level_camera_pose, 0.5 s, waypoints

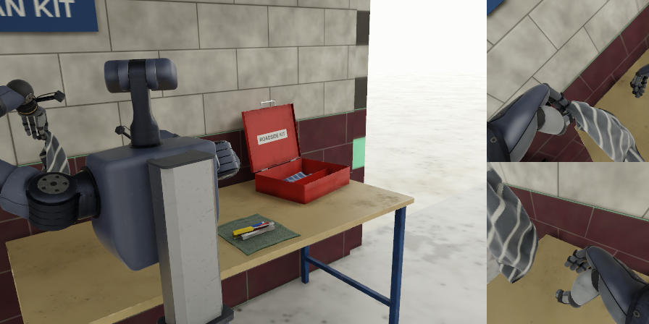R -510 410 1406, -36 86 -36, -70 0 72, 50, tips 15 15 124, 21 79 126, 4 80 125, -13 80 121, -27 82 109. L -681 222 1296, -9 96 26, 29 28 -92, 0, tips 16 -44 122, 21 -59 125, 4 -57 124, -12 -54 122, -28 -55 109. Base. Camera 697, -1 25 97, 100 4 0
R372602602464586464430500572050t500500500i500500500m500500500r500500500l500500500 L330555574491596526529528408000t500500500i500500500m500500500r500500500l500500500 B500500500

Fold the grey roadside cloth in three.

R372600602457581459431500572050 L330556573496597524503524403000t502478489i499516494m500506497
